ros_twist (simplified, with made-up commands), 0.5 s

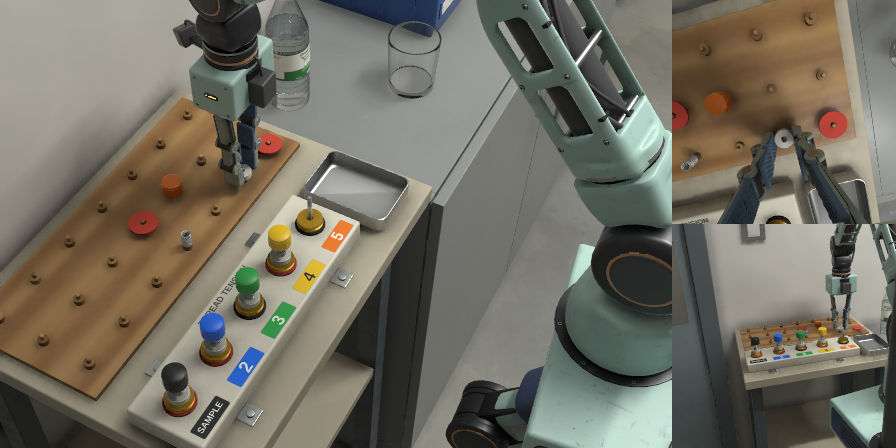R 539 -113 42, 0 -1 -100, -13 -99 0, 24. Camera 115 690 961, 22 -62 -76, -94 -35 1

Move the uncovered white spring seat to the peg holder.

twist: {linear: {x: 0.001, y: 0.000, z: -0.007}, angular: {x: 0.00, y: 0.00, z: 0.00}}
gripper: {position: 0.017}
